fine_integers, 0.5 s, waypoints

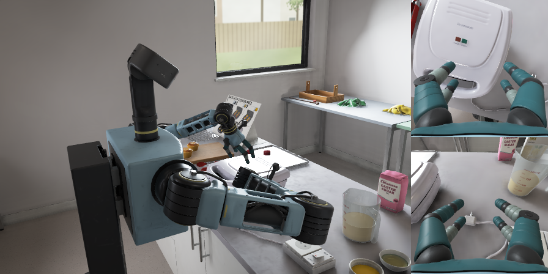R 520 11 143, 82 18 -55, 19 -98 -5, 51, tips 19 -34 131, 19 34 131, -19 34 131, -19 -34 131. L 516 296 203, 42 12 -90, 27 -96 0, 82, tips 19 49 131, 19 -49 131, -19 -49 131, -19 49 131. Base. Camera -139 -827 700, 38 87 -30, 91 -42 -5
51990,1052,14260,-26458,-2140,-14182,5147,1858,-3380,13121,1857,3387,13111,-1857,3387,13111,-1857,-3406,13112,51639,29645,20332,-29777,-4182,-6781,8191,1856,4902,13116,1857,-4909,13124,-1857,-4856,13114,-1857,4926,13132,0,0,0

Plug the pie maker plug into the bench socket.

51109,5131,10094,-27827,-105,-14505,5122,1858,-3384,13123,1857,3357,13139,-1857,3357,13139,-1857,-3435,13140,51587,29753,20345,-29794,-4196,-6806,8207,1856,4909,13116,1857,-4940,13116,-1857,-4878,13113,-1857,4943,13131,6,-10,2
